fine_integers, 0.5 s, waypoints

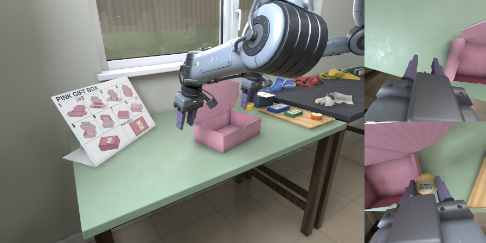R 356 -144 124, 17 1 -99, 3 -100 0, 51. L 331 253 146, 31 1 -95, 2 -100 0, 38. Base. Camera -254 688 446, 75 -54 -37, -60 -80 -6
35597,-14392,12389,-31268,-396,-2633,5079,33141,25262,14630,-30961,-364,-4958,3766,0,0,0

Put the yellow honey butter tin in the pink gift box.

38138,-356,11897,-31253,-395,-2627,4821,33130,25256,14624,-30969,-361,-4952,3766,-8,-4,-1
